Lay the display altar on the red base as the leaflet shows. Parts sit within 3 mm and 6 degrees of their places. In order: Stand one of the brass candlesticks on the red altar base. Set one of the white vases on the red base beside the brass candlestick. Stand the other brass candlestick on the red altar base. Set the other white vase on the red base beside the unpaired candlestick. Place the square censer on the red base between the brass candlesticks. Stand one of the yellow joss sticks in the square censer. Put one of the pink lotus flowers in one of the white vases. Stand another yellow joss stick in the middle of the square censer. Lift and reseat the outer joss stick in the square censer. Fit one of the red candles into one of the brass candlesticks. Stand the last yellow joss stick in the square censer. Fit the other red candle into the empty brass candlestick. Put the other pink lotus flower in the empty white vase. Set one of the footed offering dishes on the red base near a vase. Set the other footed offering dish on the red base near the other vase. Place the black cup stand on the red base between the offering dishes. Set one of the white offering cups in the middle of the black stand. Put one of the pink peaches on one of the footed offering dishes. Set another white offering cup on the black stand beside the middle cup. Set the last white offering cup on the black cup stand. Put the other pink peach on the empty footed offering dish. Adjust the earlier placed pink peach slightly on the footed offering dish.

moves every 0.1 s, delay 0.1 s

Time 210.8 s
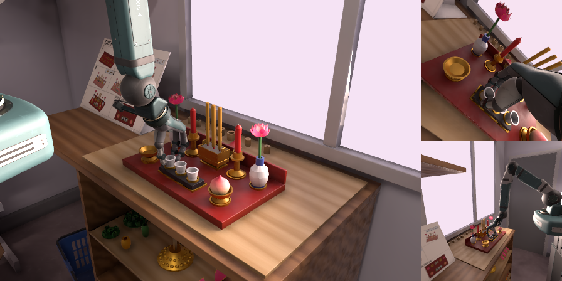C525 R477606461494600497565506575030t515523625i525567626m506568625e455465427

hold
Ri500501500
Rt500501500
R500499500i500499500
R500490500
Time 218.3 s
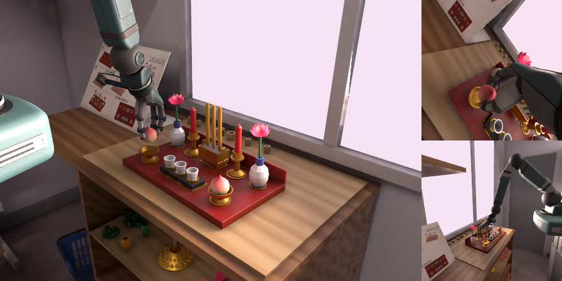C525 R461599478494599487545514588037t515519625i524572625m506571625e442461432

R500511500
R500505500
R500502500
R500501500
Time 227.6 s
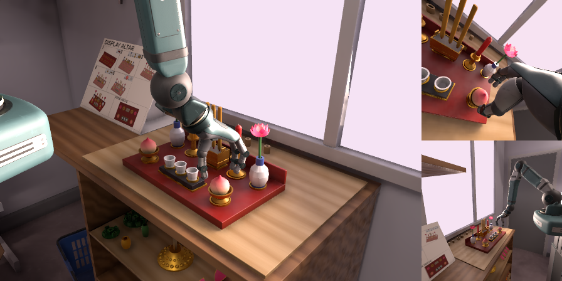C525 R509597426500600500589500545058t515510624i524583625m506583625e468458402

R500518499i500497500m500497500
R500516500t500503500
R500511500t500500501i500499500m500499500
R500506500t500504500i500498500m500498500
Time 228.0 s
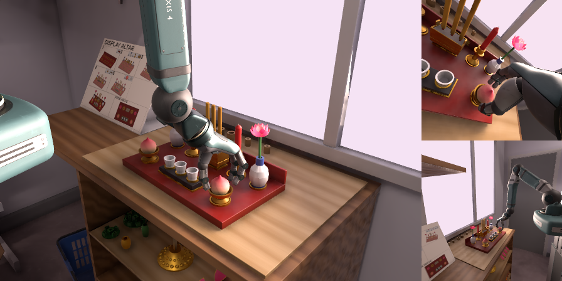C525 R509604426500600500589500545052t515514624i524581625m506581625e473464404

Rt500500499i500499500m500499500
Rt500499500
Rt500504500i500495500m500495500
hold
Ri500495500m500495500
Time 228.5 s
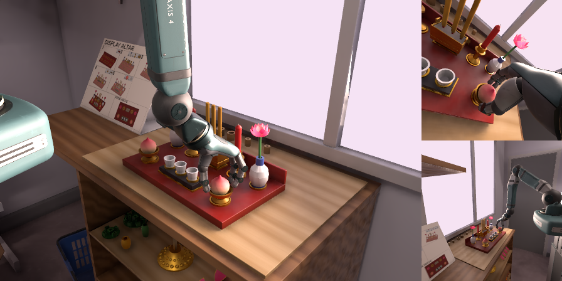C525 R509604426500600500589500545046t515516624i524577625m506577625e473465404

Rt500504500i500495500m500495500
Rt500499500i500499500m500495500
Ri500499500m500499500
Rt500505499i499498499m500499499
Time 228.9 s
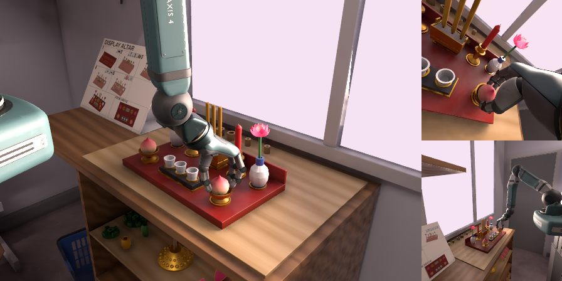C525 R509604426500600500589500545041t515517624i524574626m506572626e473465404

Rt501510499i499496499m500498499
R500499500t501510499m500497499
R500497500i500495500m500496499
R500495500t500509499m500495499
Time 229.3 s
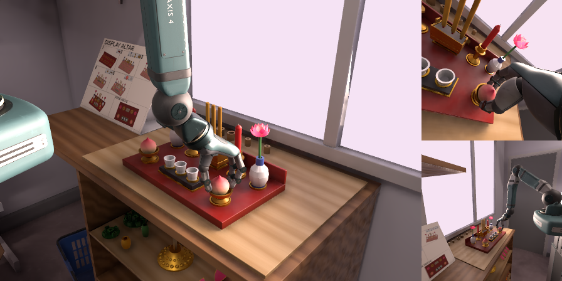C525 R509604426500600500589500545039t515519624i524574625m506573625e473464404

R500496500i500494499
Rm500496499
hold
hold
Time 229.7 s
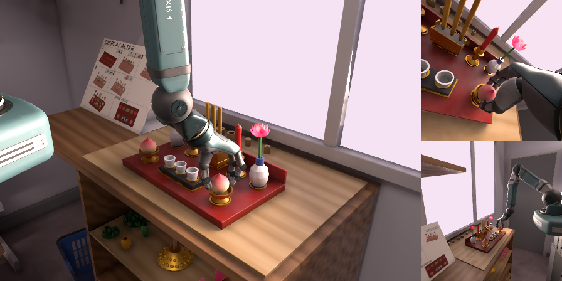C525 R509603426500600500589500545038t515519625i524573625m506572625e472463403

R501500501
R502501501
R502502501
R501503501
